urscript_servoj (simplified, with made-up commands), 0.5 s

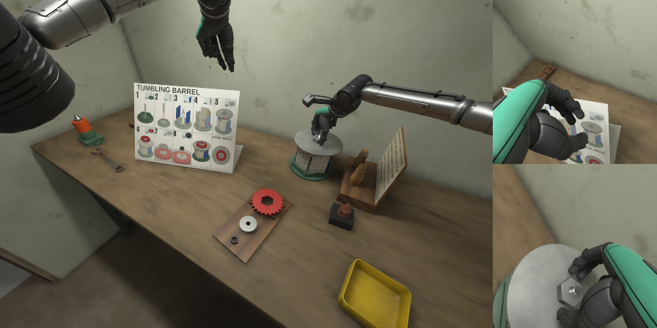R joints 102 40 -105 70 75 -53 38, 680 -257 141, 0 -5 -100, 100 -1 0, 50, tips 15 14 124, 24 79 126, 6 79 126, -10 40 60, -21 39 55. L joints 115 9 -90 48 72 -78 71, 694 49 367, 14 -21 -97, -89 -46 -3, 18, tips 15 -30 125, 24 -63 125, 6 -63 126, -10 -41 66, -21 -39 59. Torso joints 282. Base. Head 0 36. Camera 125 0 495, 76 0 -66, 0 -100 0
right: servoj([1.7832, 0.7068, -1.8272, 1.2202, 1.3004, -0.9193, 0.6570])
right: rq_move(123)
right: set_thumb([0.015, 0.014, 0.124])
right: set_index([0.024, 0.079, 0.126])
right: set_middle([0.006, 0.079, 0.126])
right: set_ring([-0.010, 0.040, 0.060])
right: set_little([-0.021, 0.039, 0.055])
left: servoj([2.0097, 0.1543, -1.5656, 0.8291, 1.2556, -1.3693, 1.2441])
left: rq_move(208)
left: set_thumb([0.015, -0.030, 0.125])
left: set_index([0.024, -0.063, 0.125])
left: set_middle([0.006, -0.063, 0.126])
left: set_ring([-0.010, -0.041, 0.066])
left: set_little([-0.021, -0.039, 0.059])
set_torso([0.282])
set_base([0.000, 0.000, 0.0000])
set_head([-0.0015, 0.6285])

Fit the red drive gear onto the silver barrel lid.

right: servoj([1.8085, 0.7086, -1.8226, 1.2228, 1.3184, -0.9442, 0.6437])
right: rq_move(121)
right: set_index([0.024, 0.079, 0.125])
right: set_middle([0.006, 0.080, 0.125])
right: set_ring([-0.010, 0.040, 0.065])
right: set_little([-0.021, 0.039, 0.059])
left: servoj([2.0083, 0.1566, -1.5662, 0.8331, 1.2550, -1.3687, 1.2463])
left: rq_move(207)
left: set_index([0.024, -0.062, 0.125])
